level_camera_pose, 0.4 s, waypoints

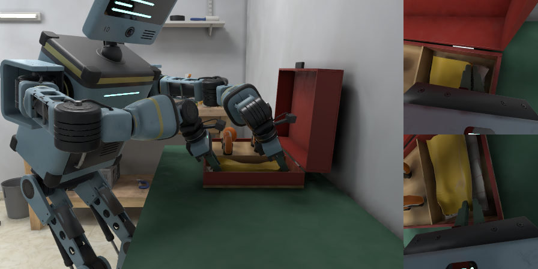R 47 298 1000, 49 82 29, 0 33 -94, 11. L 251 296 998, 49 82 29, -1 33 -94, 3. Base. Camera 1150, 0 19 98, 100 0 0
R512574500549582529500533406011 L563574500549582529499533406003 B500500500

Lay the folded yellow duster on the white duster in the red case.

R512576498550582529499533406028 L563576498550582529499534406025
